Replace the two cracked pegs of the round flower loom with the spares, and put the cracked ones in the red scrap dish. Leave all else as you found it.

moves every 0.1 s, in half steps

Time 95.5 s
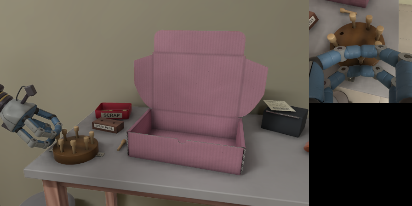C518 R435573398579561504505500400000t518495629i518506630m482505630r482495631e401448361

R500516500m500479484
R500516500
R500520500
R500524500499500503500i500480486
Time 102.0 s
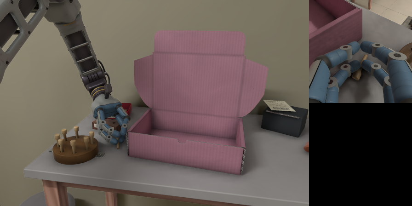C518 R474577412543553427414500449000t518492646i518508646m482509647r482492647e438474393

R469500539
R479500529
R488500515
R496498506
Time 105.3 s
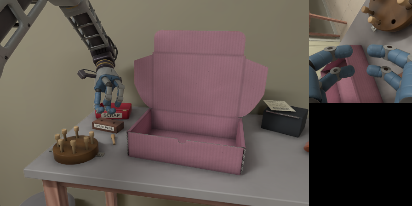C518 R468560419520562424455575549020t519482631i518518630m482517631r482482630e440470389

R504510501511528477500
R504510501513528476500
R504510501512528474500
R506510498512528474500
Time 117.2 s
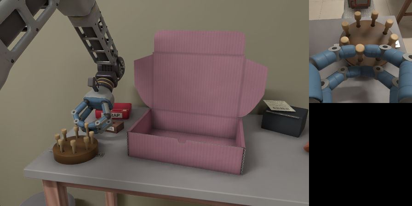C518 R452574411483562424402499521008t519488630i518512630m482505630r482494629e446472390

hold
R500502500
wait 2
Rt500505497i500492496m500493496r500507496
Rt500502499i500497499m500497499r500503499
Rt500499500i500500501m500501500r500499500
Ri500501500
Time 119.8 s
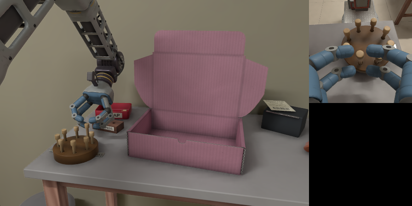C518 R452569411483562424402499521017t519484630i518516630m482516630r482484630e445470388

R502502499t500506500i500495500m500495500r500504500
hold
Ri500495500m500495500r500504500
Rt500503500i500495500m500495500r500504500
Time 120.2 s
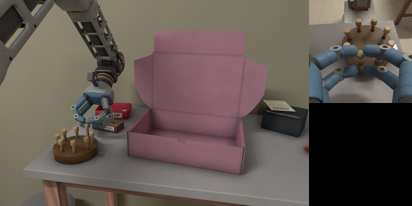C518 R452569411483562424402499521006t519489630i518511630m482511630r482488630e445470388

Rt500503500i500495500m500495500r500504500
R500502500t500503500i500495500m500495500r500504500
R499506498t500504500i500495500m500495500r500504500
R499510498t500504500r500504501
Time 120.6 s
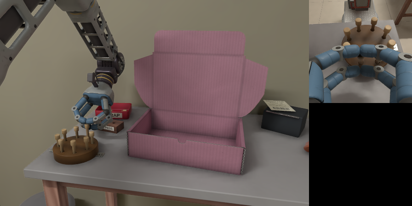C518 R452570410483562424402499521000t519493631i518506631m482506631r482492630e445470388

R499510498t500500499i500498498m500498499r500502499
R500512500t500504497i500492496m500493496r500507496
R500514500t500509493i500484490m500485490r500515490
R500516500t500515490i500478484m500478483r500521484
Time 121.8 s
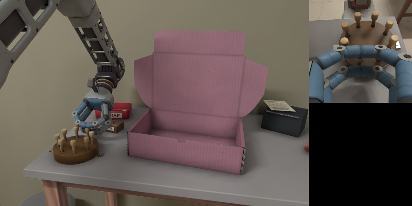C518 R452574410483562423402499521000t519495628i518505628m482504630r482494629e446473390

R500500500
hold
hold
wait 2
R502486499501500497500m500480485
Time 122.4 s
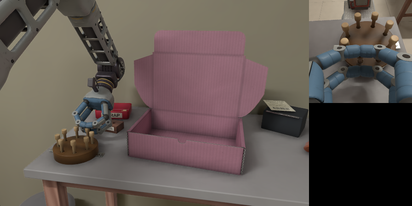C518 R452573410483562423402499521000t519495629i518504629m482504630r482494629e446472390

R503468501t500506495i500488491m500488490r500512491
R503448509t500491501i500507499m500507498r500493498
R504440524t500476502i500525501m500525501r500477501
R508442546t500474502i500529502m500528501r500473502
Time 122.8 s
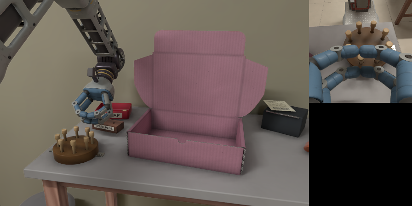C518 R453564412483562424402500522008t519486630i518510629m482510629r482489628e445469387

R512452562i500523502m500523502
R512476562m500511500r500490500
R510496550t500498500i500503500r500497500
R507506530t500500501
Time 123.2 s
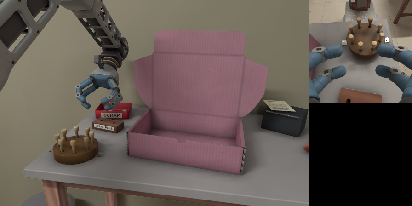C518 R455558424483562423402500522050t519467631i518532631m482532630r482468630e446474391

Rt500501499m500499500
Rm500499500
Rt500502499i500499500r500501500
hold
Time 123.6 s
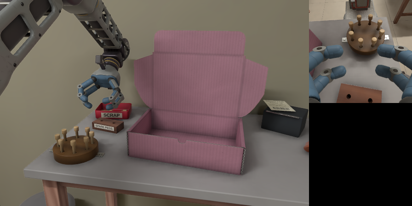C518 R456559425483562423402500522048t519468630i518532631m482532630r482468630e446476392

hold
hold
hold
hold
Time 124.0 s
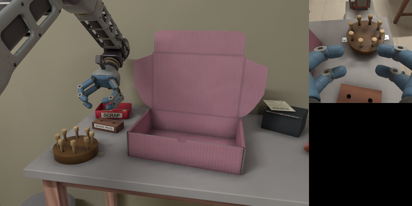C518 R456559425483562423402500522046t519469630i518531631m482532630r482469630e446476392

hold
hold
hold
hold
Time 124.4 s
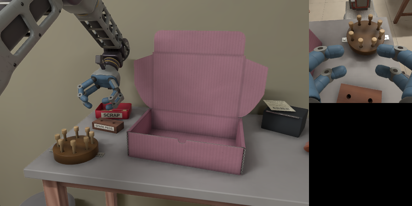C518 R456559425483562423402500522046t519469630i518531631m482532630r482469630e446476392

done
